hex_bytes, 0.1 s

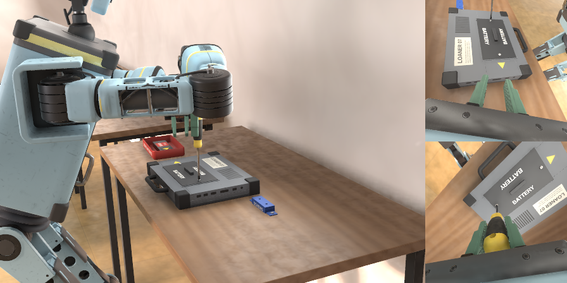R -66 382 1443, -4 100 0, 11 1 99, 32. L -132 465 1733, 4 64 -76, -100 1 -4, 30. Base. Camera 584, -1 28 96, 100 5 0

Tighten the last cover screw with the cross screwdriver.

7F880B8007E1803ACFFF9800800800800800800B9E800800800
